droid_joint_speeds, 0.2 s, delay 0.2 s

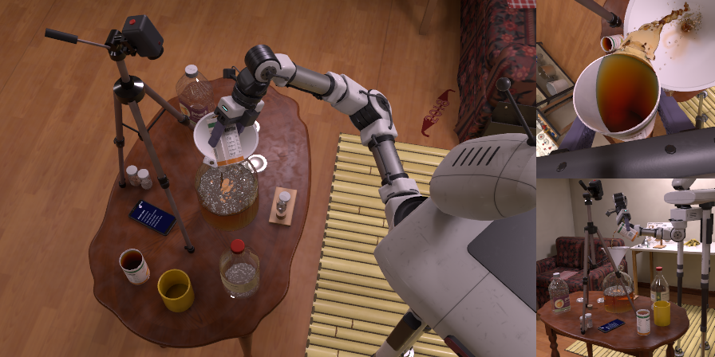R joints 33 93 -50 94 -72 99 69, 712 184 484, 4 52 -85, 3 -85 -52, 64. Torso joints 672. Base. Camera 45 622 1639, 38 -33 -86, -65 -76 0

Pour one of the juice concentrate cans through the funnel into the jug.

[-0.01, -0.05, 0.00, -0.06, 0.07, 0.01, 0.02, 0.51, 0.000, 0.000, 0.000, 0.00]
